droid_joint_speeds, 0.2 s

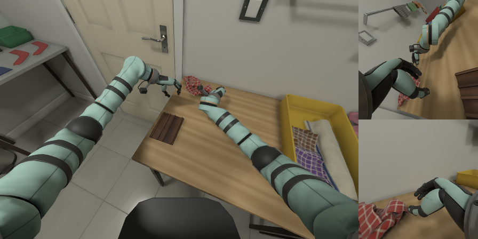R joints 48 18 -33 70 -7 -84 155, 697 -196 63, 79 8 -61, 29 -93 24, 26, tips 13 20 104, 18 59 105, 3 59 105. L joints 65 22 -25 58 106 -83 -31, 616 27 117, 5 -25 -97, -18 95 -26, 36, tips 13 -15 104, 18 -63 105, 3 -63 105. Torso joints 235. Base. Head 0 46. Camera 144 0 550, 59 0 -81, 0 -100 0

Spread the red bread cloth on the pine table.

[0.01, -0.06, -0.03, -0.14, -0.13, 0.09, 0.18, 0.67, 0.000, 0.000, 0.000, 0.000, 0.000, 0.000, 0.000, 0.000, 0.000, 0.00, 0.00, 0.00, 0.00, 0.00, 0.00, 0.00, 0.56, 0.000, 0.000, 0.000, 0.000, 0.000, 0.000, 0.000, 0.000, 0.000, 0.000, 0.000, 0.000, 0.00, 0.00, 0.00]
